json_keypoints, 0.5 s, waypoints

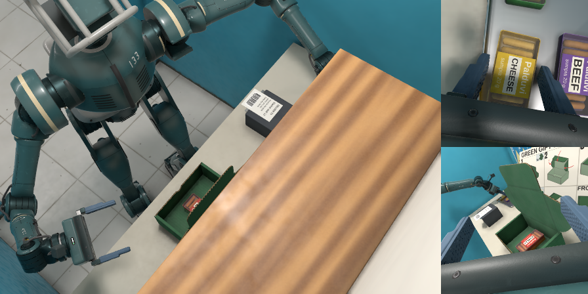R 471 -212 282, 24 97 -7, 94 -25 -23, 110. L 481 587 28, 52 12 -85, 22 -97 0, 61. Base. Camera 924 -143 1362, -40 21 -89, 58 82 -6
{"right": {"points": [441.8, -328.0, 289.9, 409.9, -195.4, 296.3, 532.1, -228.3, 266.7]}, "left": {"points": [418.9, 572.0, 129.8, 490.4, 547.2, 28.3, 472.3, 626.4, 28.6]}, "base": [0.0, 0.0, 0.000]}

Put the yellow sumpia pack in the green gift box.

{"left": {"points": [418.8, 571.8, 126.6, 489.3, 553.5, 25.3, 474.0, 620.1, 25.7]}, "base": [-0.2, 0.0, 0.000]}
